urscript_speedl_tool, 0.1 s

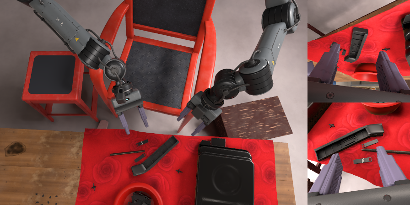R -56 771 163, 31 55 -78, -93 -1 -37, 57. L 123 768 170, -42 82 -39, 67 0 -74, 60. Base. Camera 871, 1 95 31, 100 -1 0

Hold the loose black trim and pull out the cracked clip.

halt
